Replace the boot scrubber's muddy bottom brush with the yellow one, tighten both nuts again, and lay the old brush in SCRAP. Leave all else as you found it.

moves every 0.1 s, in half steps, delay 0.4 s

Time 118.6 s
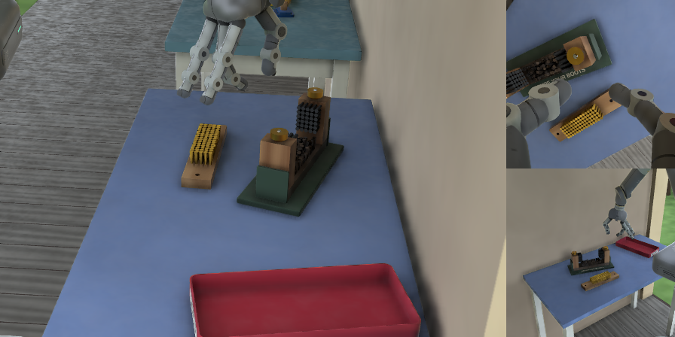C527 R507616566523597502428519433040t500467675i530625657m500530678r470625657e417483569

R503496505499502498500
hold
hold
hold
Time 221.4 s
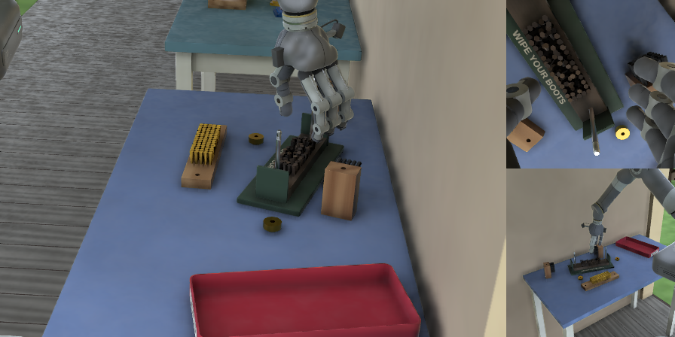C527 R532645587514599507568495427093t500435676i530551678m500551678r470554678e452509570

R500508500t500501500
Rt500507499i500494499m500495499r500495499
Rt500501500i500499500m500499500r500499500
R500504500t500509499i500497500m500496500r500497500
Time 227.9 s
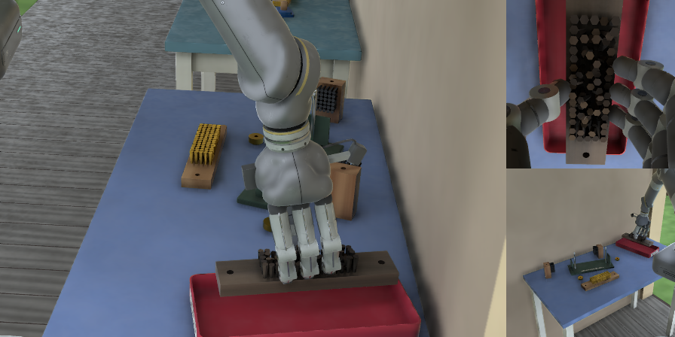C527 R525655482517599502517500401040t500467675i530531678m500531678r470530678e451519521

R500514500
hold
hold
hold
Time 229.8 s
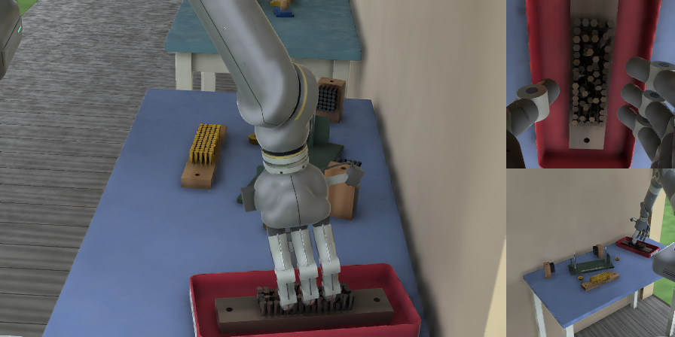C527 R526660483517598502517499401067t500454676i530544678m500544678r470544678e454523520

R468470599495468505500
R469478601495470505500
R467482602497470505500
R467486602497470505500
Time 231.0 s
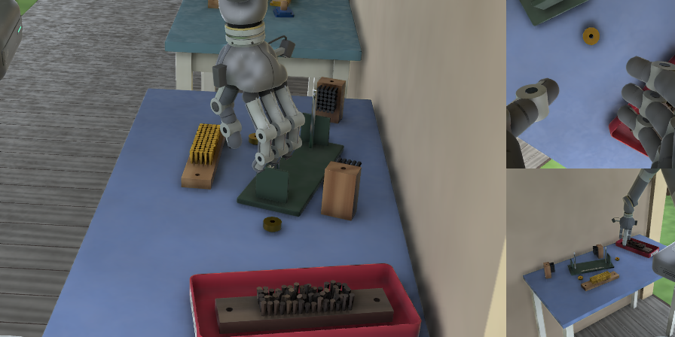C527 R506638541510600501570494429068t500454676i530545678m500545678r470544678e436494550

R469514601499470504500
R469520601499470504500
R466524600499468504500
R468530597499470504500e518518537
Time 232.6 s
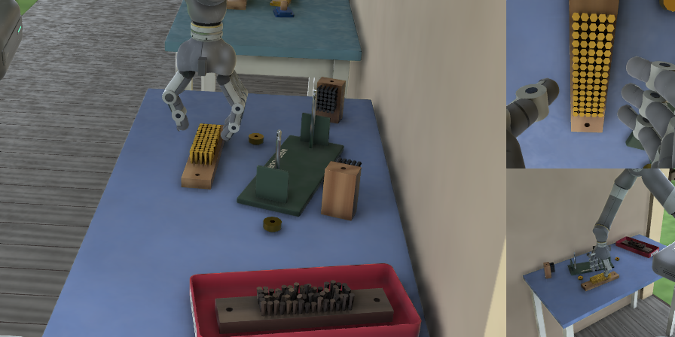C527 R484660608500600500600500492068t500453676i530545678m500545678r470544678e444504583

R499528498
R500540500
R500544500
R499538498
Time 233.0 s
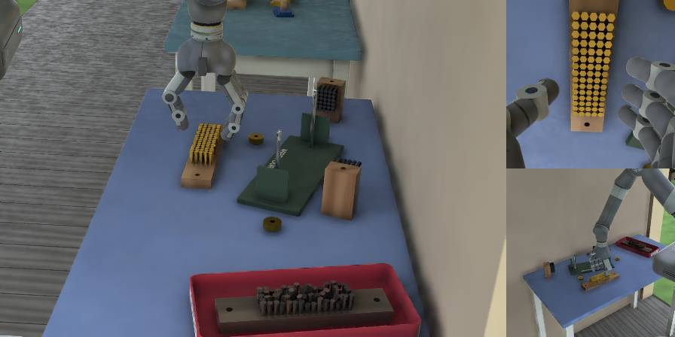C527 R484660608500600500600500492068t500453676i530545678m500545678r470544678e444504583

R499530498
R500526500
R500524500
R500514500
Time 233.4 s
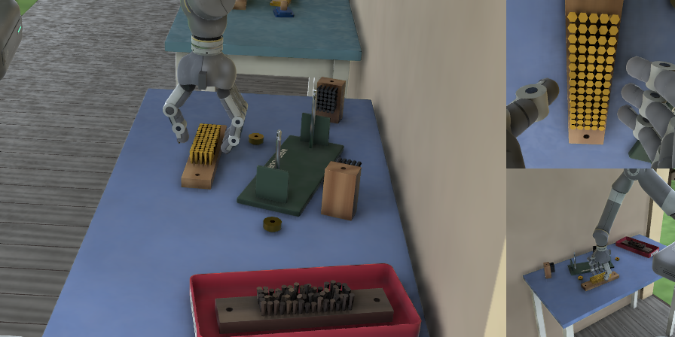C527 R485668608500600500600500492068t500453676i530545678m500545678r470544678e449510586

hold
hold
hold
hold
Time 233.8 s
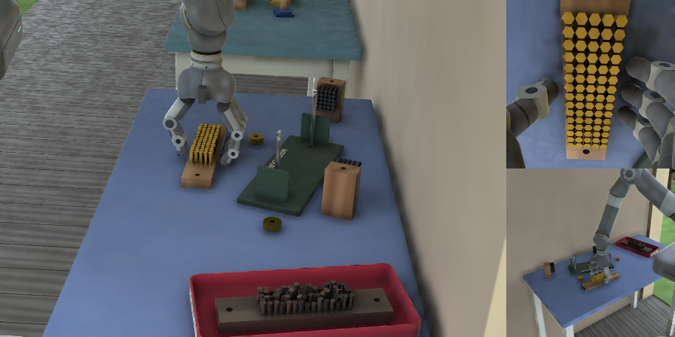C527 R485674608500600500600500492068t500453676i530545678m500545678r470544678e452514588

Rt500508500i500492500m500492500r500491500
Rt500512500i500488500m500488500r500488500
Rt500512500i500488500m500488500r500488500
Rt500503500i500489500m500490500r500494500
Rt500508498i500497499m500497499r500496499
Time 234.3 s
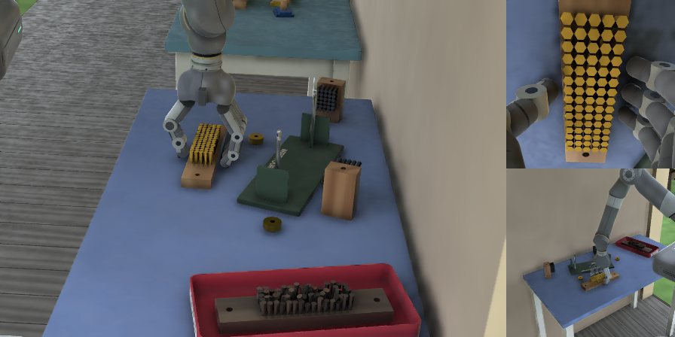C527 R485675608500600500600500492067t500454676i530545678m500544678r470544678e452515588

R498502501t500518495i500494498m500494498r500492497
Rt500527492i500491497m500490497r500488497
R500498500i500489497m500489497r500488497
R502486499i500488497m500487497r500486497
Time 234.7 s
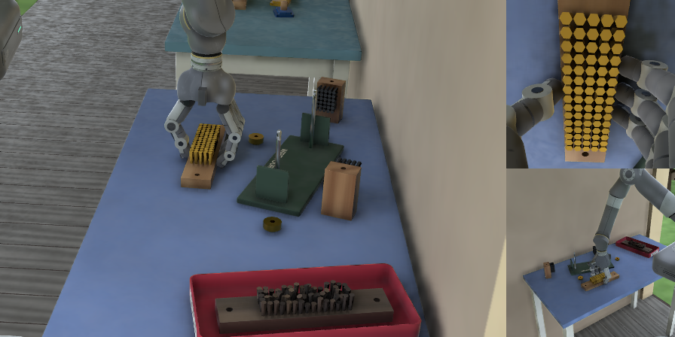C527 R485675608500600500600500492053t500459676i530535679m500535679r470535679e452514588

R502468499t500525493
R510444497500506500500
R523424494500510500500
R544416488500514500500
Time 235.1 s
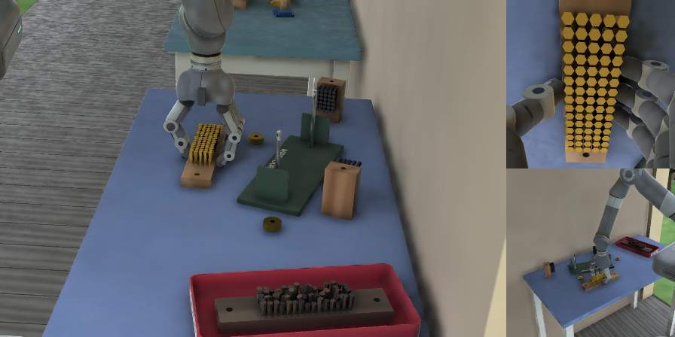C527 R484675608500600500600500492051t500461675i530536678m500536678r470535678e452515588

R563418481500518500500
R573426479501520502500
R579430477500520500500
R579432477500518500500
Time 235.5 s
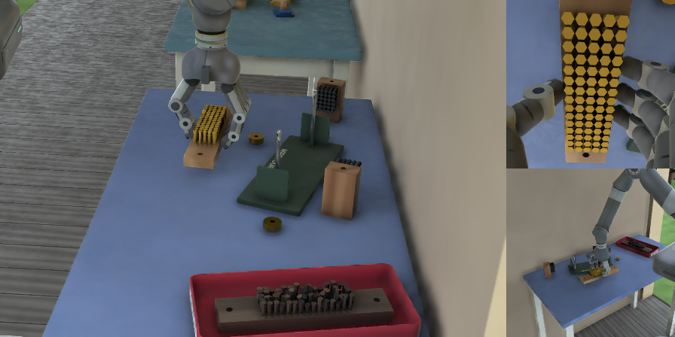C527 R488662607500600500599500487051t500461675i530536678m500536678r470535678e447507584

R573436479500516500500
R556448483500512500500
R538464488500506500500
R519480495
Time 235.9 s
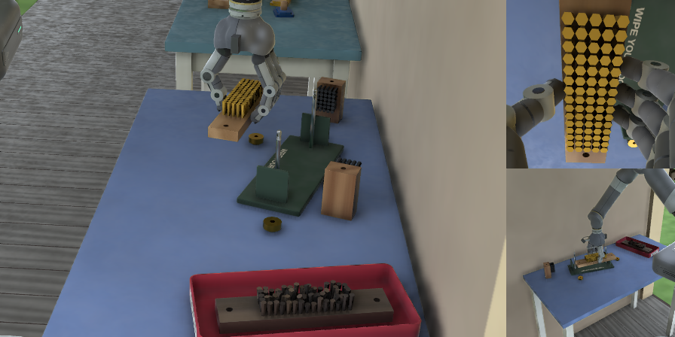C527 R504645602500600500596500472051t500461675i530536678m500536678r470535678e444502578

hold
hold
hold
R515498494
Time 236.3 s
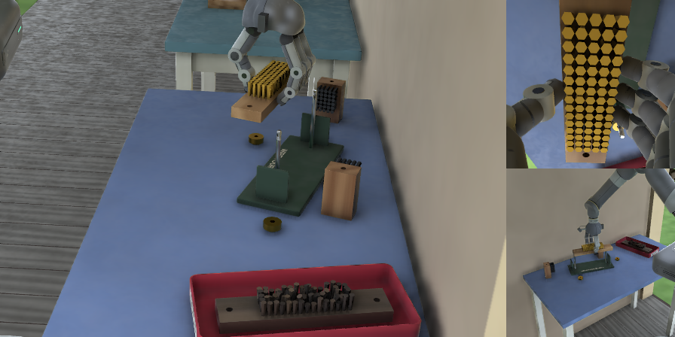C527 R515635599500600500594500465051t500461675i530536678m500536678r470535678e444502575

R533498485
R546500480
R550502479501502498500
R539506484
R526514489499500498500
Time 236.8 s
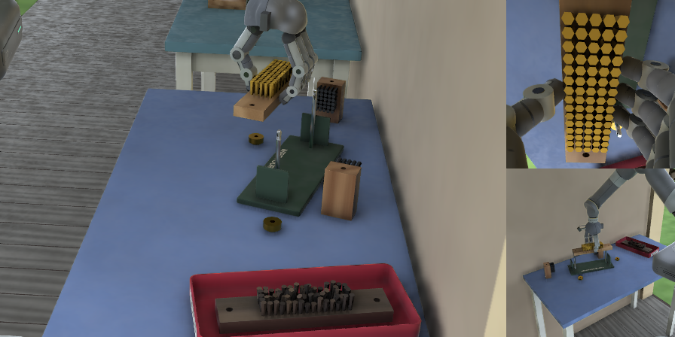C527 R517635599500600500594500465051t500461675i530536678m500536678r470535678e445502575

R514516496
R504516499
R500512500
R499512498
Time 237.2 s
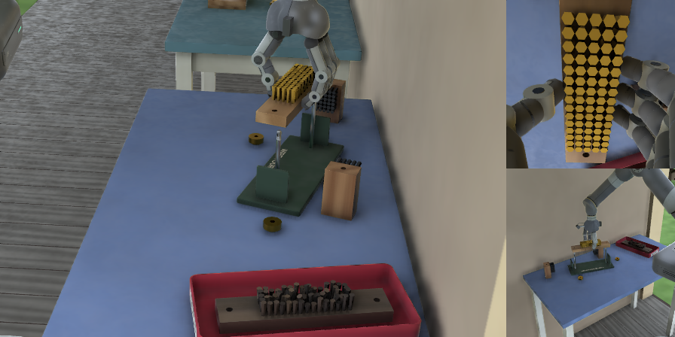C527 R526636594500600500594500465051t500461675i530536678m500536678r470535678e450507573

R500508500
hold
hold
hold
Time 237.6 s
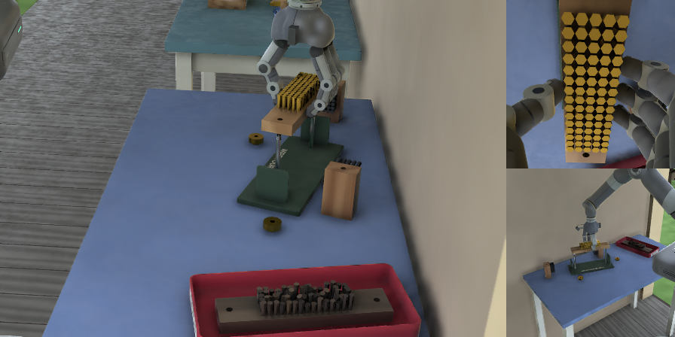C527 R528640594501600500594499465051t500461675i530536678m500536678r470535678e452510574

hold
R499506498
R498514499
R499520498
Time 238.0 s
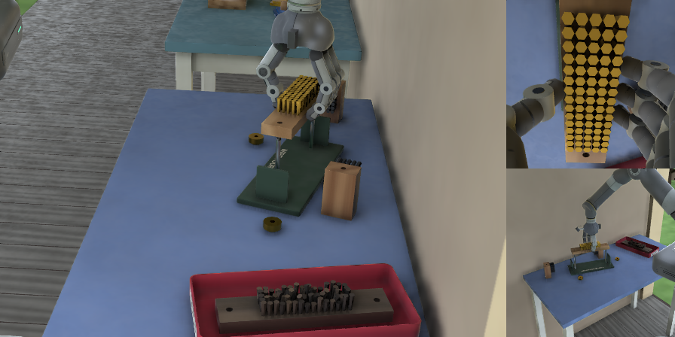C527 R528641594501600500594499465051t500461675i530536678m500536678r470535678e453510574

R500518500
R500510500
hold
hold
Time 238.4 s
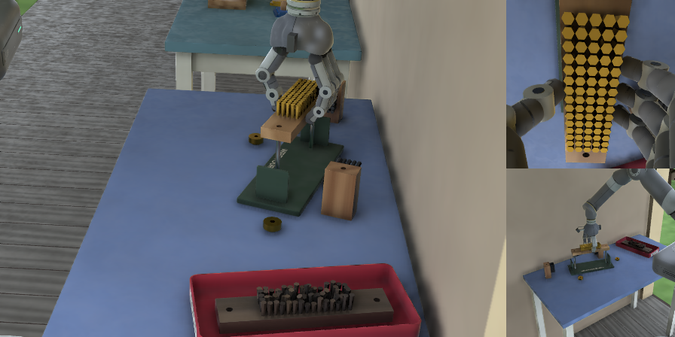C527 R528643594501600500594499465051t500461675i530536678m500536678r470535678e454511574

R500528500e513516495
R500562500
R500578500
R501576502
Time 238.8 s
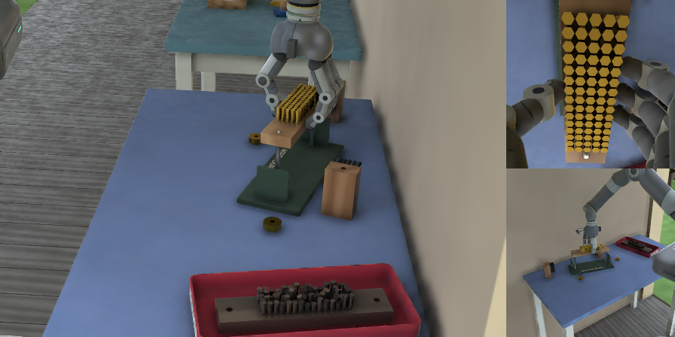C527 R528645594501600500594499465051t500461675i530536678m500536678r470535678e455513574

R498570501
R498560501
R500544500
R499528498
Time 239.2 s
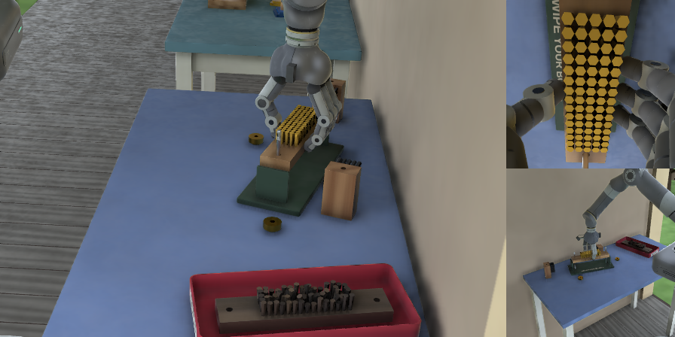C527 R529659594501600500594499465051t500461675i530536678m500536678r470535678e459519574

R499514498
hold
hold
Rt500519495i500494499r500492498
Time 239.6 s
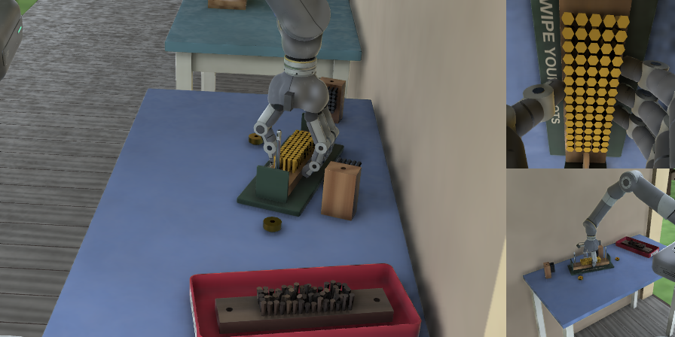C527 R528671594501600500594499465051t500461675i530536678m500536678r470535678e464528576

Rt500514500i500502502m500496501r500500501
Rt500490507i500529505m500518505r500535504
Rt500462506i500565494m500541503r500569492
Rt500449499i500577479m500547498r500578478
R498506501t500456495i500556476m500532496
Rt500476494i500526483m500518495
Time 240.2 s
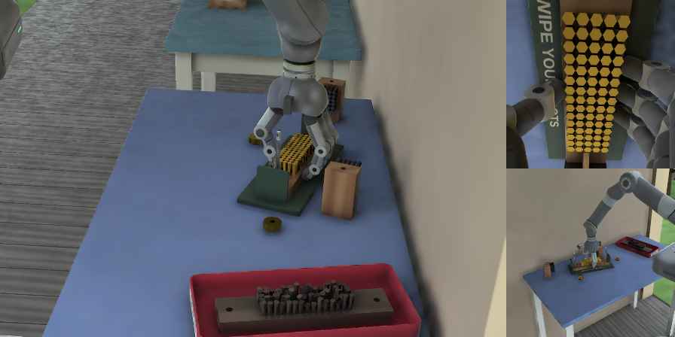C527 R528672594501600500594499465053t500462676i530539679m500538679r470538679e465529576

Rt500489497i500510491m500508498r500509492
Rt500493497
R500494500t500501499m500496500
R500470500t500511499m500488500
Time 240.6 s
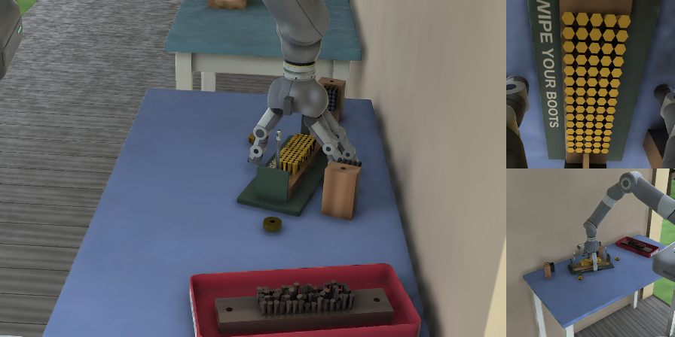C527 R528672594501600500594499465146t500415679i530618663m500584680r470619662e465529576

R502442499i500501500
R503420495t500509499m500490499
R505412488500502500500t500508499m500490499
R509418479499510498500t500507500m500489500
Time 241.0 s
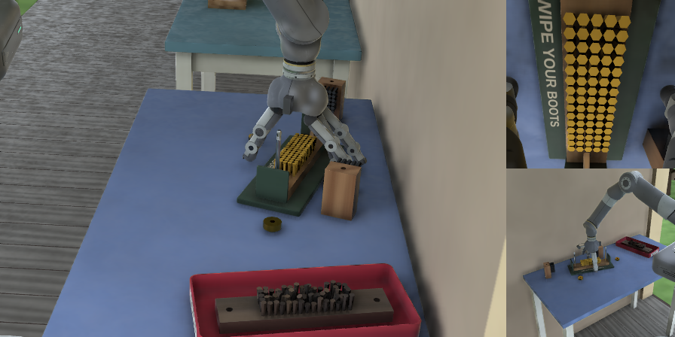C527 R528671594501600500594499465152t500410677i530624657m500586679r470624657e465529576

R513430472497524497500t500507500m500488500
R515448469498544492500t500507499m500488500
R515464469499562488500t500507499m500488500
R515474463498570486500t500508500m500488500
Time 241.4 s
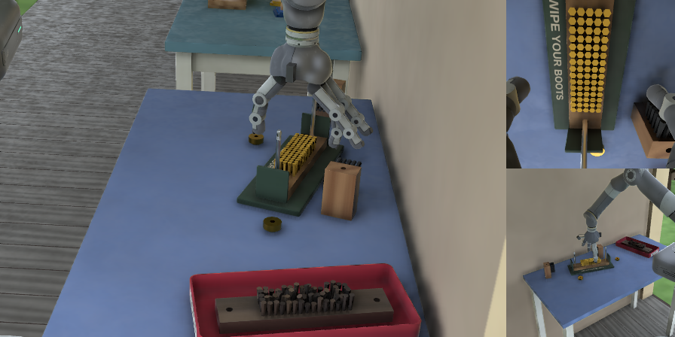C527 R529654592502600500593498463125t500423676i530625657m500571678r470624657e459518574

R521478461500572484500t500508500m500495500
R522488459502570483500t500509500m500495500
R522496457504570482500t500510500m500496500
R521504455505570480500t500510500
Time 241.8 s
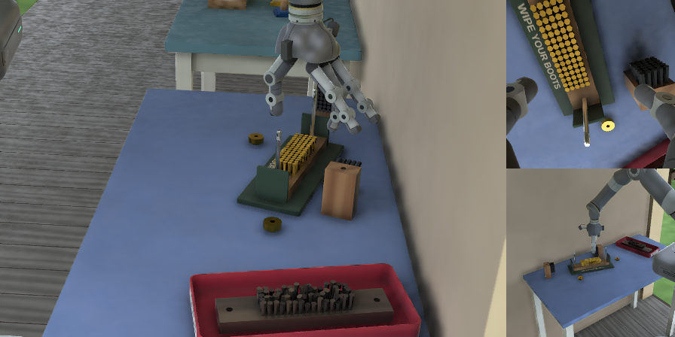C527 R533643585509600497572492431102t500431676i530625657m500557678r470624657e453511575

R522510457507570480500t500510500
R523518461509568479500t500502500i500499501m500491499r500499502
R522524467509562479500t500501500i500499500m500499500r500501500
R517528477508548483500t500505500m500494500r500499501
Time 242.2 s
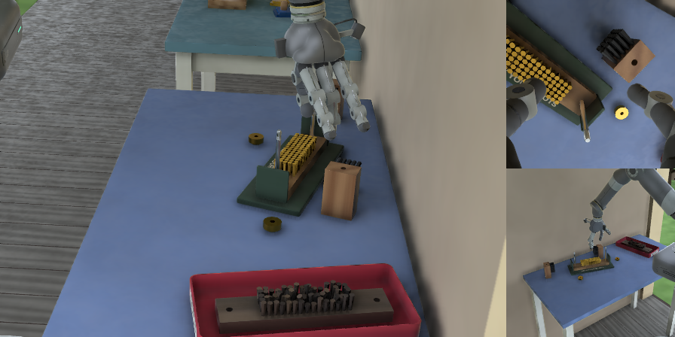C527 R538641575518598492524487404086t500441676i530625657m500550678r470624657e450509580

R511526487505530488500t500503500i500502498m500503501r500499500
R506516492502514493500i500503497m500503500r500500499
Ri500503497r500503497
Ri500505496r500503497
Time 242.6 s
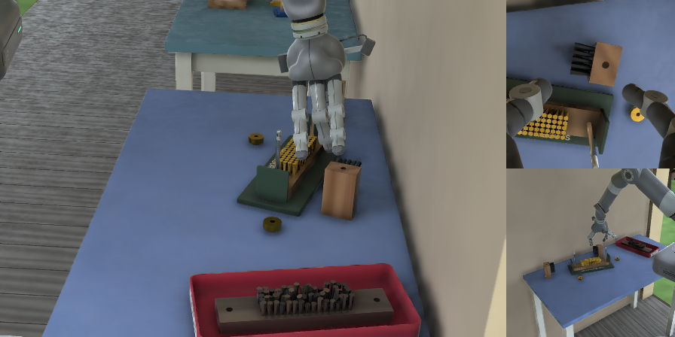C527 R543645567527595487474495404076t500446676i530622659m500546678r470625656e451512586

Ri500505496
R500502500r500503497
R505514497r500503497e510508491
R509528496r500503497
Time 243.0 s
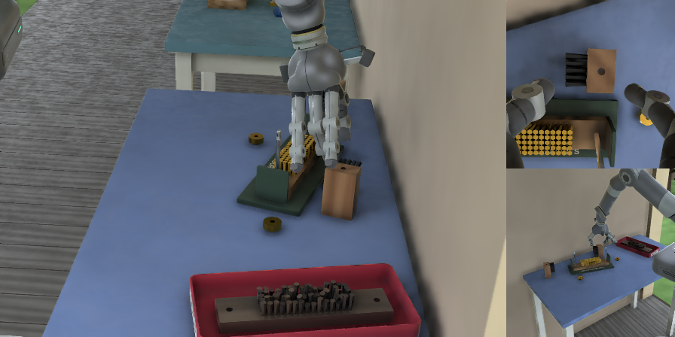C527 R544648566530594486464498407076t500449676i530620661m500548678r470620661e452515587

R513538495r500503497
R513540495r500504497
R511536495
R507530494
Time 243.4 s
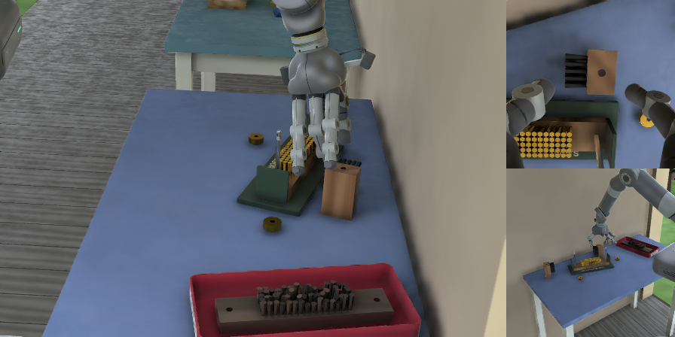C527 R545650566530594486464497407077t500449676i530625657m500548678r470618663e453515587

R507524496r500505496
R507522496r500505496
R504514499
Rr500502498
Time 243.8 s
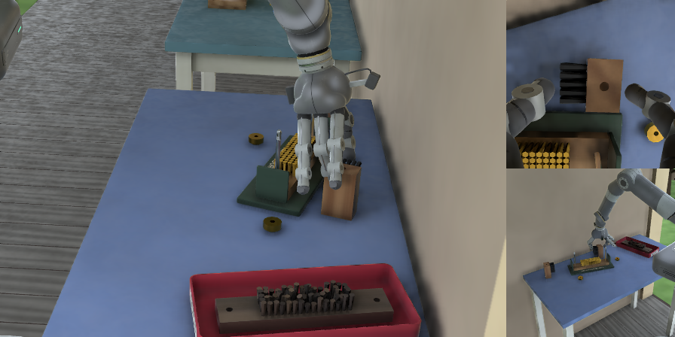C527 R547658564530594486464497407077t500449676i530625657m500548678r470619662e458522586

R500498500r500502498
hold
Rt500504500m500496500
Rt500512500m500488500
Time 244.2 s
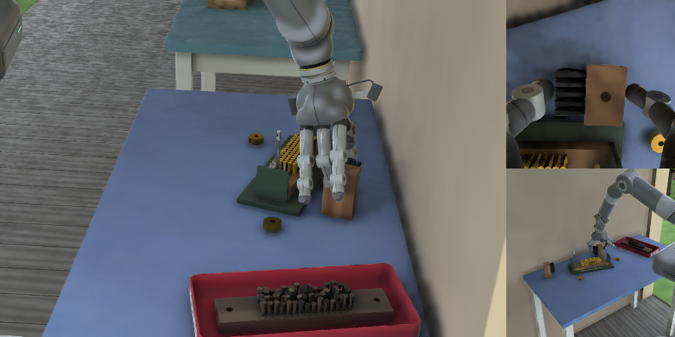C527 R548662564530594486464497407077t500449676i530625657m500548678r470623659e460525585

R500498500t500512500m500488500
Rt500512500m500489500
Rt500503499i500498501m500494499r500501499
Rt500509498i500495504m500482496r500498501
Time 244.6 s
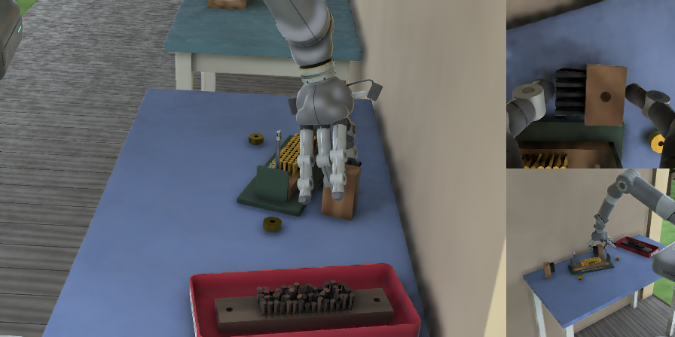C527 R548662564530594486464498407073t500450676i530625657m500546678r470622659e460525585

Rt500516495i500493506m500470491r500494505
Rt500518496i500492506r500493506
R500496500t500521495i500492506m500469491r500494504
R500488500i500492506r500495504
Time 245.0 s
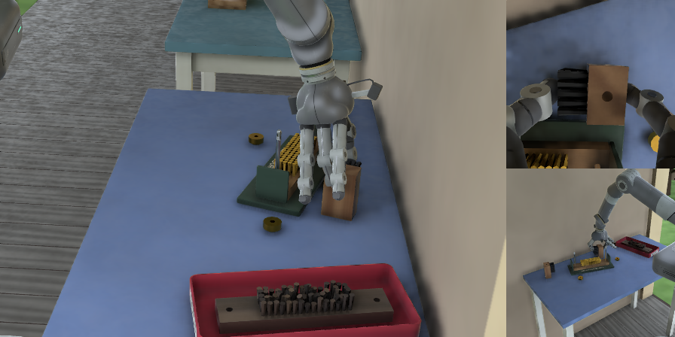C527 R548662564530594486464498407061t500457676i530623658m500541678r470622660e460525585

R498472501i500492505r500495503
R494446502i500492505r500494504
R488420503i500492505
R475404509i500492505r500495503
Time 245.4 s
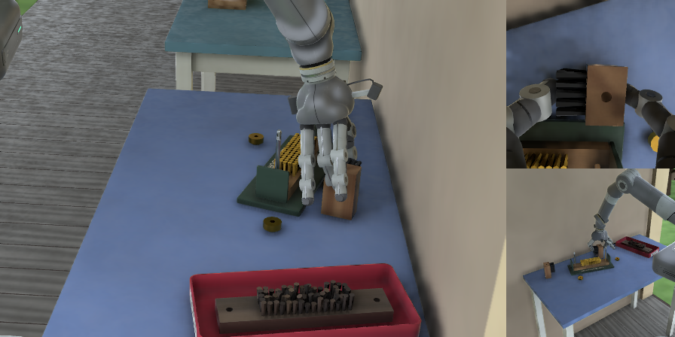C527 R548662564530594486464498407059t500457676i530614665m500539678r470612668e460525585

R464400512i500492504
R453402518i500493503
R443408521i500495502r500498501
R434414524e422434502
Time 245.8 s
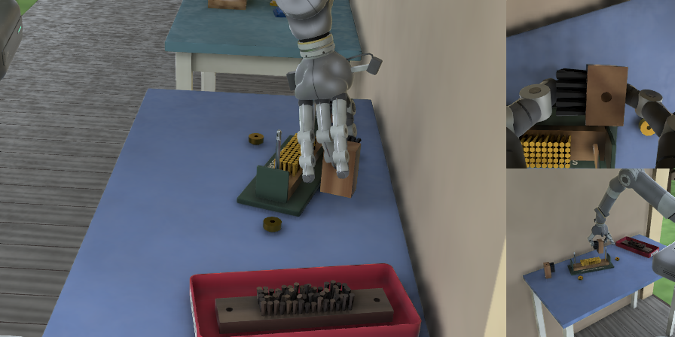C527 R547648564530594486464498407059t500457676i530604672m500539678r470606671e455518586

R426422526
R420428527i500498501r500498501
R417438530
R415456531
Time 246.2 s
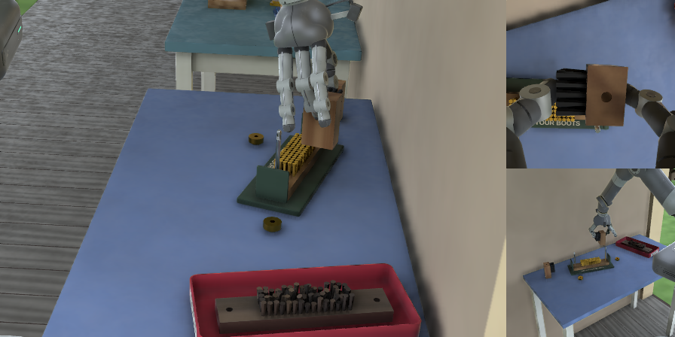C527 R535627569531594486464498407059t500457676i530596675m500539678r470603673e440502587

R420480527r500498501
R449516518
R479548508
R502558499
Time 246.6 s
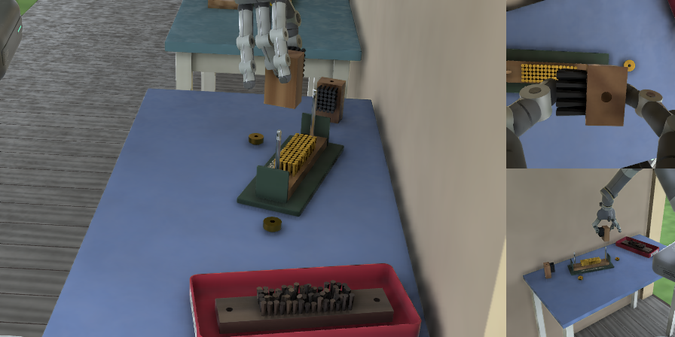C527 R518612575531594486464498407059t500457676i530595676m500539678r470601674e420488587

R513546495
R509524496
hold
R500498500
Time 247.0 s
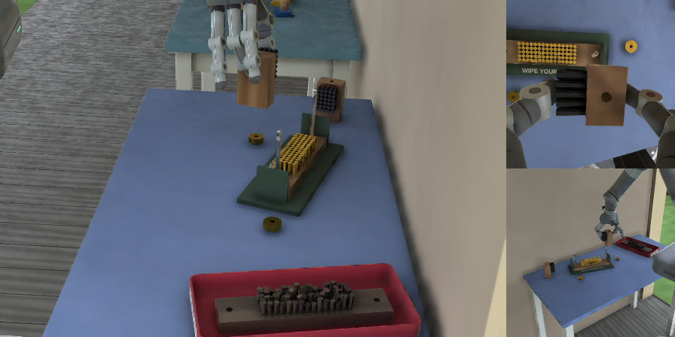C527 R509618578530594486464498407059t500457676i530595676m500539678r470600675e413486587

hold
R503498497
R521500492
R538502486
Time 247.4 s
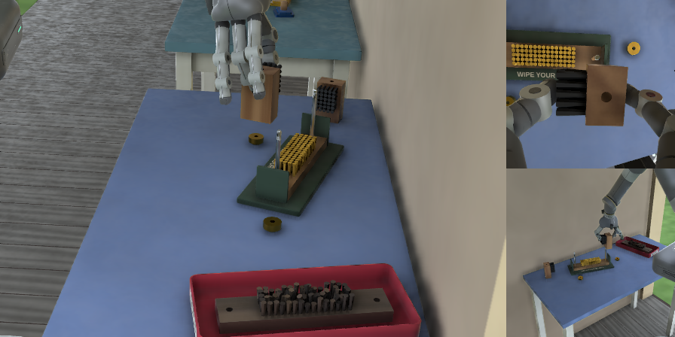C527 R510622577530594486464498407059t500457676i530595676m500539678r470600675e418489589

R543510483
R536514486
R518514491
R505514497
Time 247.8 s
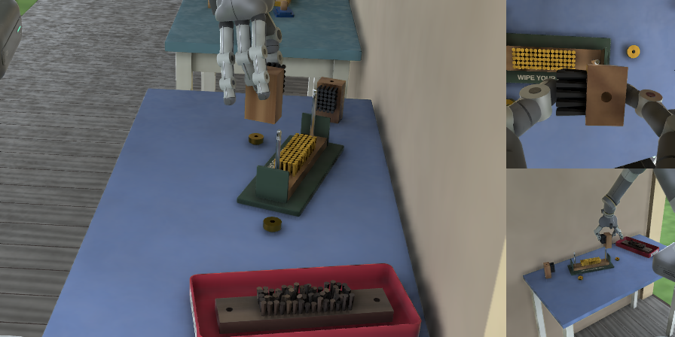C527 R513622576530594486464498407059t500457676i530595676m500539678r470600675e420489589

R500514500
R500512500
R500506500
hold
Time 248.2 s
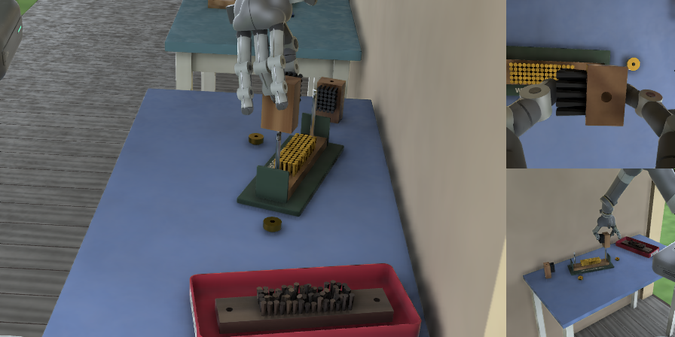C527 R520625574530594486464497407059t500457676i530595676m500539678r470600675e427493589

hold
R498510501
R498520501
R500522500
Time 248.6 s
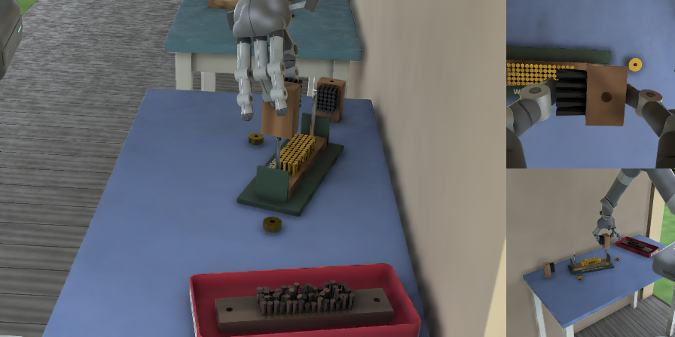C527 R520628574530594486464498407059t500457676i530595676m500539678r470600675e428494589

R500518500
R500510500
hold
hold
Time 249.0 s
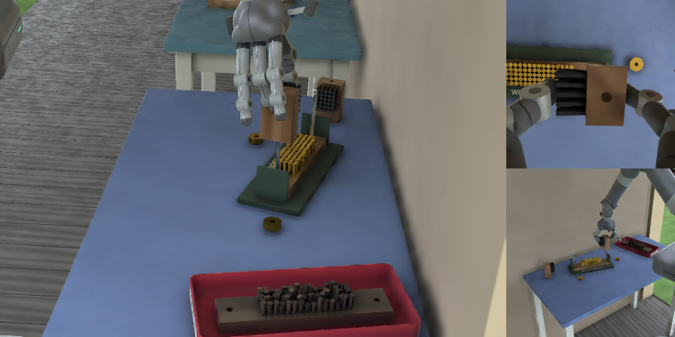C527 R520631574530594486464497407059t500457676i530595676m500539678r470600675e429495590

R500524500
R501548502
R501562502
R501562502
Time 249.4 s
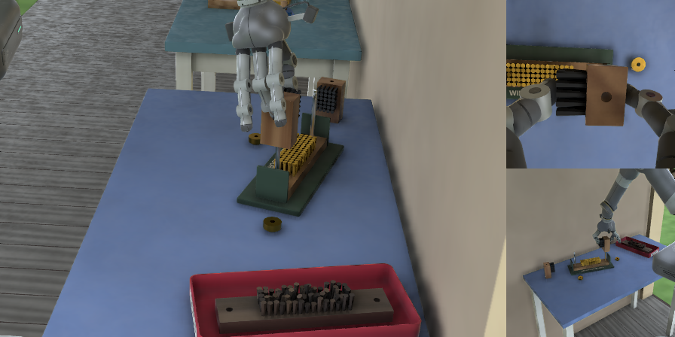C527 R520633574530594486464498407059t500457676i530595676m500539678r470600675e431496590

R500554500
R500544500
R498534501
R498526501
